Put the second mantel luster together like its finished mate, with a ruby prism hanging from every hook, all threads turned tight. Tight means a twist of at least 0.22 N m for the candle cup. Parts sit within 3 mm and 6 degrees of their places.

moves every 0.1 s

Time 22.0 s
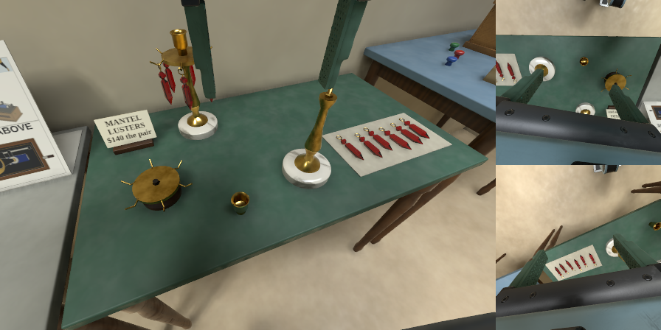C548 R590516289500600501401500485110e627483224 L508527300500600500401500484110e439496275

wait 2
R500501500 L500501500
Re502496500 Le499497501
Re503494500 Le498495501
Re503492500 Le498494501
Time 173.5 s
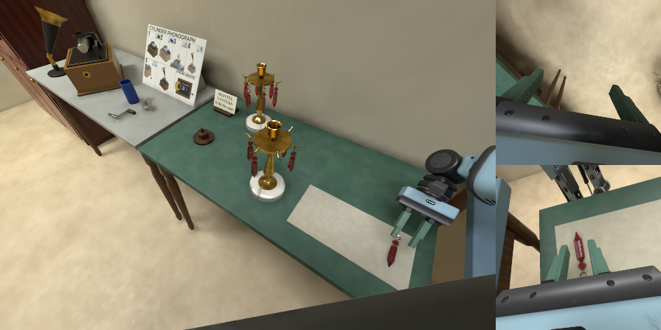C548 R601633303452563439421500561031e636554274 L387567289500600500401500484110e359534220

R500507499
R500512497499499500500
R500517497
R500518497e495505507
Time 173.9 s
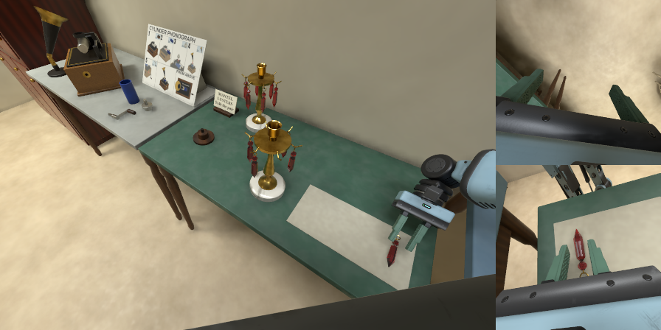C548 R602638302453563438420500561031e635556276 L387567289500600500401500484110e359534220

R500516499
R500512500
R500508500
R500504500
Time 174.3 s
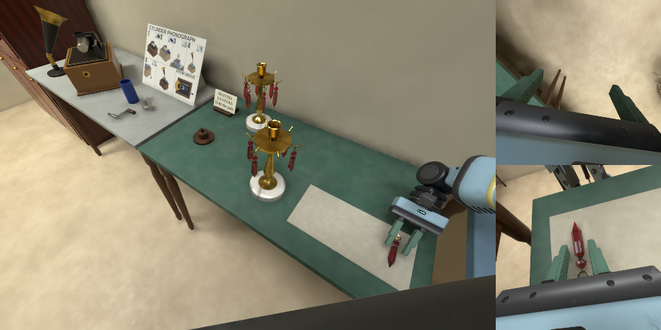C548 R602643301453563438420500561031e633558278 L387566289500600500401500484110e359534220

hold
hold
R500500500500500500481
hold
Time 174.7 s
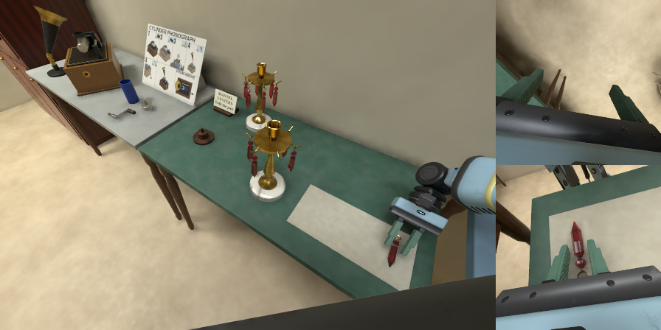C548 R602643301453563438420500561023e633558278 L387567289500600500401500484110e359534220

hold
hold
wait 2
R500496500
R500490500
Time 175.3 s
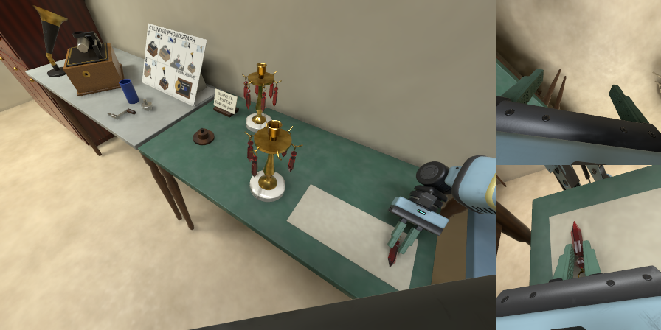C548 R602642301453563438420500561016e633558278 L387567289500600500401500484110e359534220

R498481500501499499500
R495476501503498498500
R486475505507495496500
R477477508511491493500
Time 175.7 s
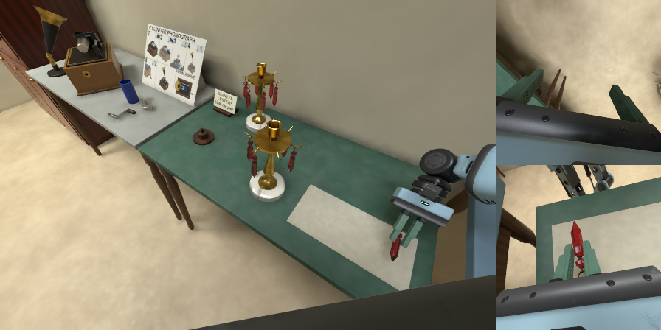C548 R597632303460570441417500556016e636552274 L387567289500600500401500484110e359534220

R471478510513489491500
R469479512515489491500e498485505
R468480512516488492500e495485509
R468479512516488493500
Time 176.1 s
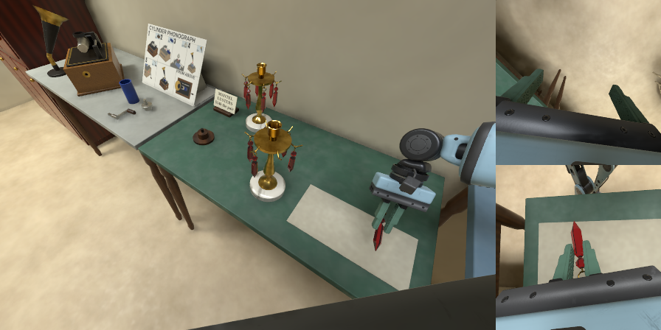C548 R585624308478584451409500542016e636546276 L387567289500600500401500484110e359534220

R468479513517488494500
R467479514517488494500
R467479514517489495500
R467478514517489496500
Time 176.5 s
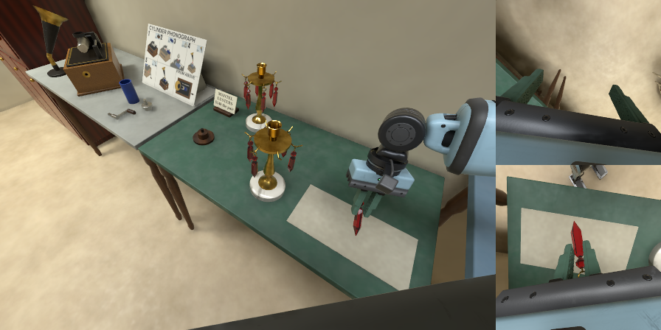C548 R569614315494597475403500523016e631541282 L387567289500600500401500484110e359534220

R466478514518488497500
R466478514518488498500e483484517
R465477514518488498500
R465477514518488499500
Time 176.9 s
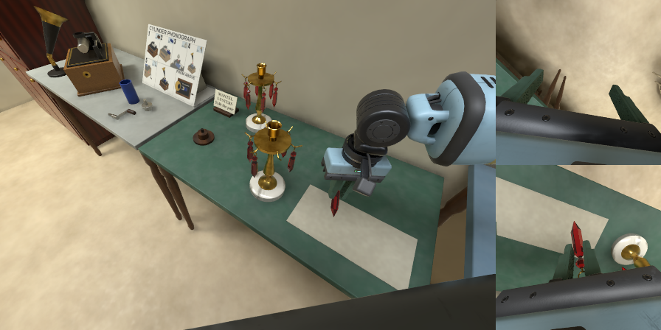C548 R553604321500600502400500504016e624535289 L387567289500600500401500484110e359534220

R465477514518488500500
R466477514518489501500
R469479513516490501500
R473482511513491502500e485489509
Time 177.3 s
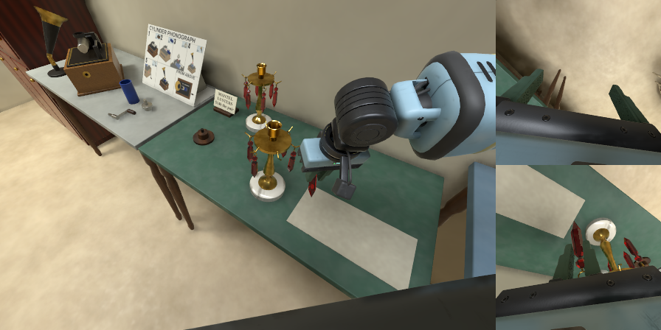C548 R539594327497596527401500488016e616530295 L387567289500600500401500484110e359534220

R481488507509493502500
R490493504505496501500
R495496502
R499499501501500500500
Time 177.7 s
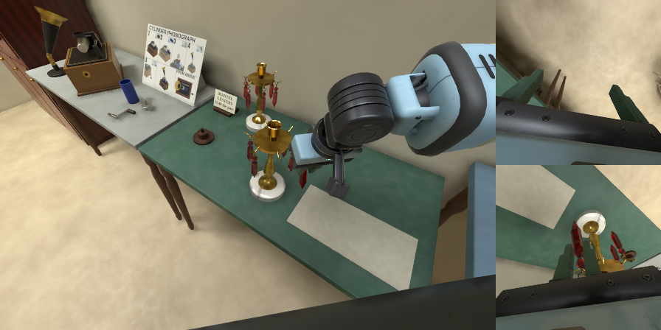C548 R534591329494594534402500483016e613528297 L387567289500600500401500484110e359534220

hold
hold
R498502500
R495505500
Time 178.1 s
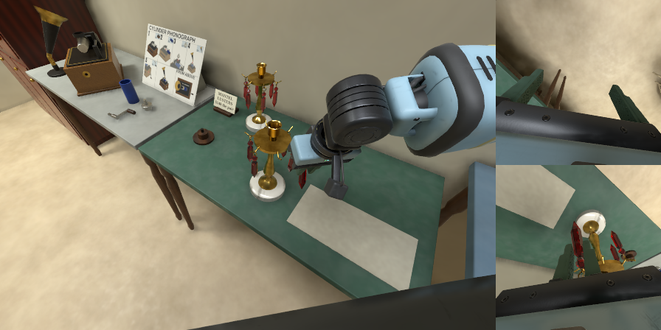C548 R534592329494594534401500483016e613528297 L387567289500600500401500484110e359534220

R490509501
R485512502
R482514502
R482515502
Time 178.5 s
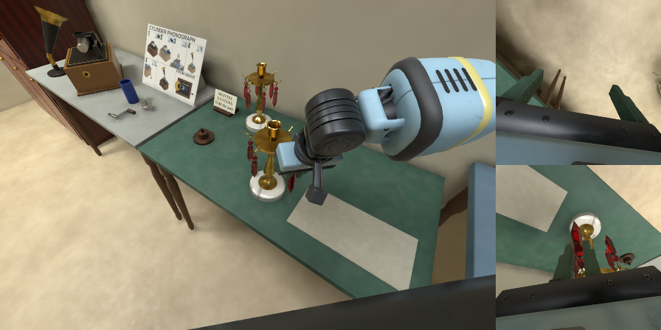C548 R528597329494594534401500483016e607530301 L387567289500600500401500484110e359534220

R486514504500501500500
R490512506
R494509509
R497508509501500500500e493502503
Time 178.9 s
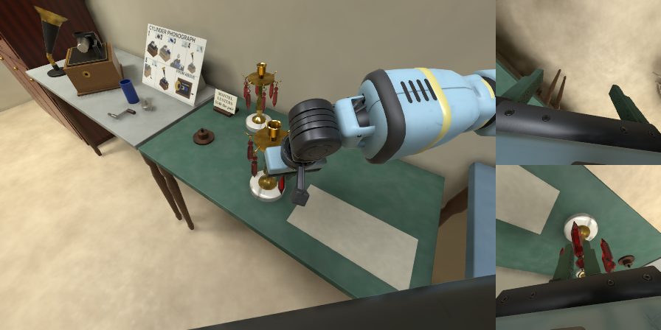C548 R523602332495594534401500484016e601533305 L387567289500600500401500484110e359534220

R498507510504500500500e496501502
R498505510507500501500e499503501
R499505510511500502500e502506500
R499505510514500503500e502507500
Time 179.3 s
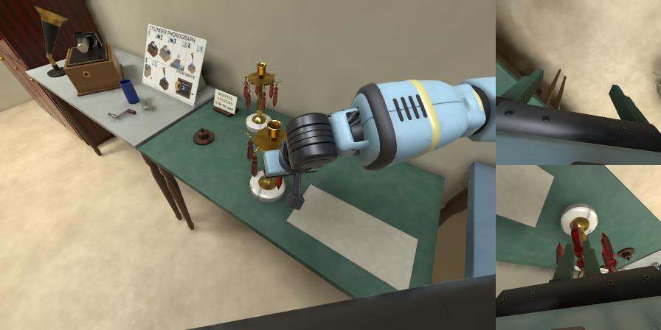C548 R523605337493588546401501484016e600535305 L387567289500600500401500484110e359534220

R498505508513500503500
R498504507511500502500
R498501505508500502500
R499501503505500501500
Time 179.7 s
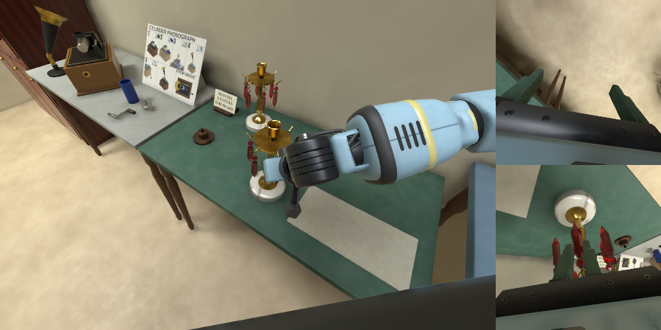C548 R522606340490581558401500484016e600537305 L387567289500600500401500484110e359534220

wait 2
R500500500
hold
R500500500500500500515
hold
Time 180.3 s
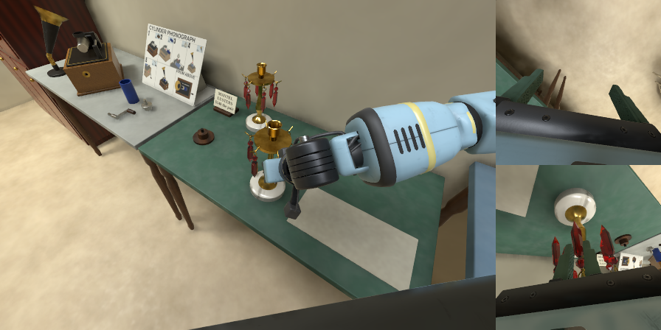C548 R522606340490580560401500484020e600538306 L387567289500600500401500484110e359534220

hold
hold
hold
R501499498
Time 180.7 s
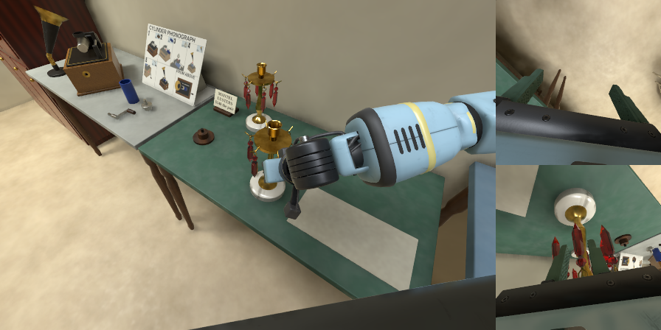C548 R522606340490580560401500484031e600538306 L387567289500600500401500484110e359534220

R501497495
R502494490
R503491486
R503486483
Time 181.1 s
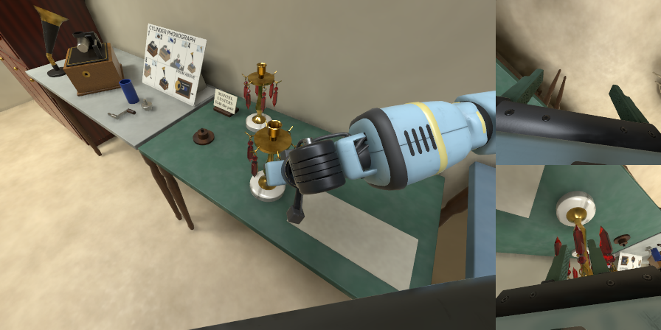C548 R523604336490580560401500484031e602537305 L387567289500600500401500484110e359534220

R504481481500500500513e504486496
R503473482
R503466484500500499519
R503464487
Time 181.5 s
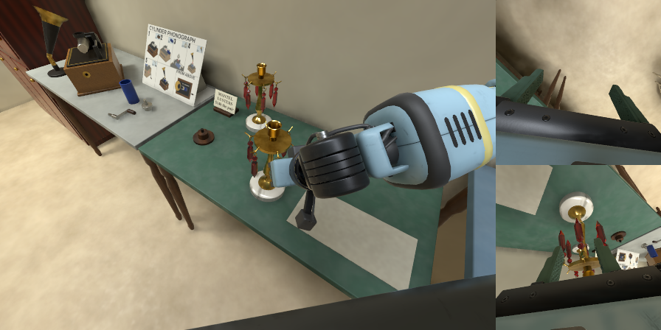C548 R524593328490580560401500484058e604530303 L387567289500600500401500484110e359534220

R502466490e505477494
R501475494
R500484496
R500492499
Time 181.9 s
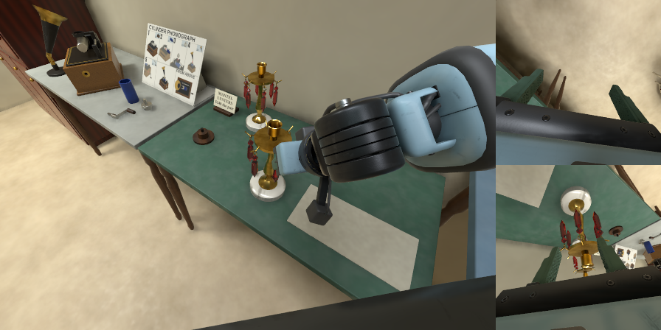C548 R525580325491580560401500484060e605522300 L387566289500600500401500484110e359534220

hold
hold
R500500500
hold
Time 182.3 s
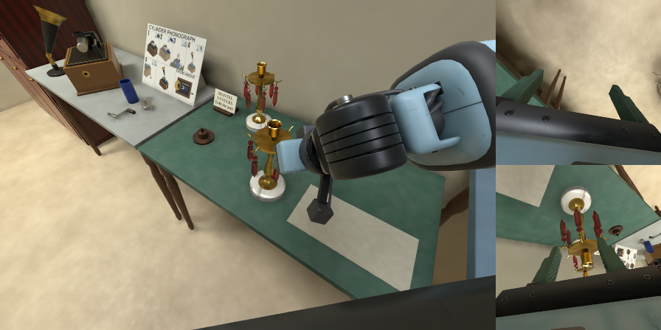C548 R525580325491580559401500484060e605522300 L387566289500600500401500484110e359534220

hold
hold
hold
hold
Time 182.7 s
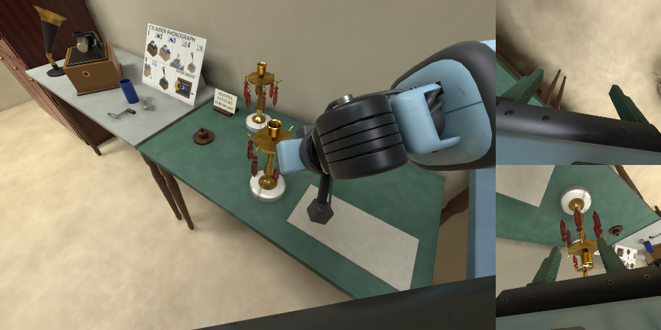C548 R525580325491580560401500484060e605522300 L387566289500600500401500484110e359534220

done
